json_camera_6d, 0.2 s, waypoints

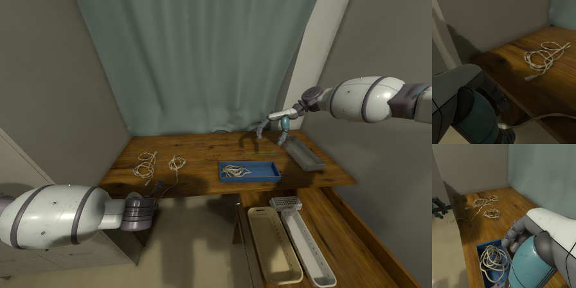R 262 -25 703, -29 94 17, -82 -33 47, 76, tips 21 10 153, 30 106 155, 6 106 154. L -301 275 655, 14 50 85, 95 18 -26, 34, tips 21 -31 153, 30 -85 155, 6 -85 154. Base. Head 0 36. Camera 750, 0 -81 -58
{"right": {"position": [0.262, -0.025, 0.703], "rotation": [-0.501, 0.000, -0.866, -0.816, -0.333, 0.472], "gripper": 0.076, "thumb": [0.021, 0.010, 0.153], "index": [0.030, 0.106, 0.155], "middle": [0.006, 0.106, 0.154]}, "left": {"position": [-0.301, 0.275, 0.655], "rotation": [0.284, -0.847, 0.450, 0.949, 0.179, -0.261], "gripper": 0.034, "thumb": [0.021, -0.031, 0.153], "index": [0.030, -0.085, 0.155], "middle": [0.006, -0.085, 0.154]}, "base": [0.000, 0.000, 0.000], "head": [-0.001, 0.620]}

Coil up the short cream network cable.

{"right": {"position": [0.262, -0.025, 0.703], "rotation": [-0.501, 0.000, -0.866, -0.816, -0.333, 0.472], "gripper": 0.076, "thumb": [0.021, 0.009, 0.153], "index": [0.030, 0.106, 0.155], "middle": [0.006, 0.106, 0.155]}, "left": {"position": [-0.310, 0.283, 0.670], "rotation": [0.374, -0.837, 0.399, 0.898, 0.219, -0.381], "gripper": 0.031, "thumb": [0.021, -0.031, 0.153], "index": [0.030, -0.085, 0.154], "middle": [0.006, -0.085, 0.154]}, "base": [0.000, 0.000, 0.000], "head": [-0.001, 0.617]}
